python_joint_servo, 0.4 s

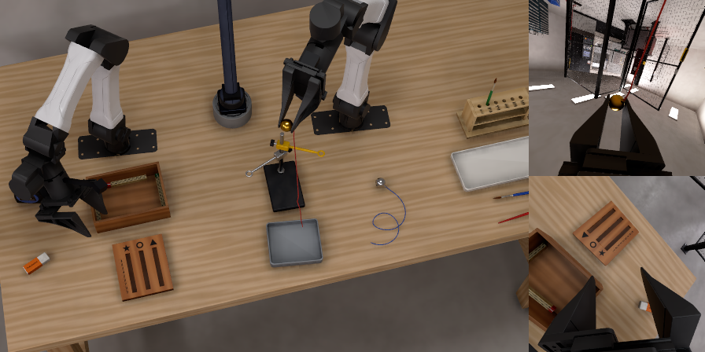R joints -34 -14 126 52 61 83, 337 -344 125, 46 27 -85, 84 -45 31, 75. L joints 37 -4 52 49 94 2, 368 82 504, 84 -54 -12, 54 84 -3, 24. Camera 1253 -72 1922, -48 6 -88, 12 99 0
right.servo_j([-0.601, -0.238, 2.207, 0.915, 1.067, 1.449])
right.gripper.move(0.075)
left.servo_j([0.645, -0.077, 0.908, 0.863, 1.645, 0.040])
left.gripper.move(0.024)

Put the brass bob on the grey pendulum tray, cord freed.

left.servo_j([0.602, -0.052, 0.906, 0.891, 1.643, 0.042])
left.gripper.move(0.014)
